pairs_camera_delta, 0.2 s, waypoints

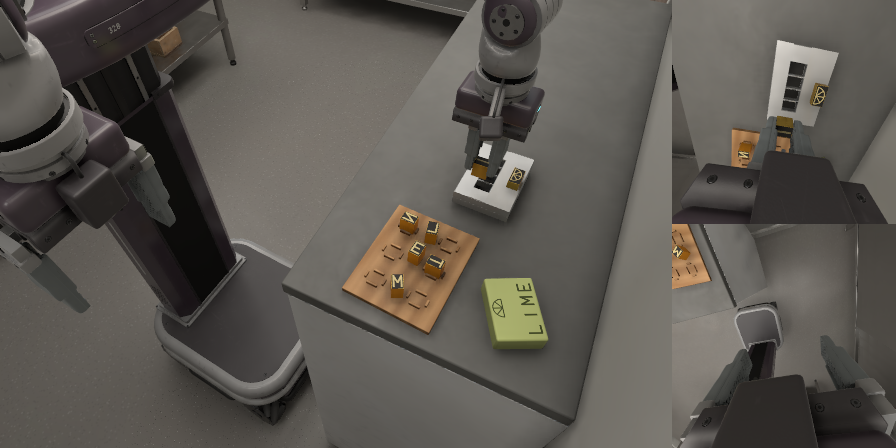R -195 24 424, 5 61 79, -53 69 -49, 94. L 208 -88 674, 6 62 79, 85 37 -36, 21. Camera 577, -5 -61 -79

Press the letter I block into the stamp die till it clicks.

R: position x=+1 y=+0 z=+0 rotation rx=-0.1 ry=+0.0 rz=+0.0 | L: position x=+21 y=-13 z=+18 rotation rx=+0.0 ry=-0.2 rz=-0.1 grip=-21
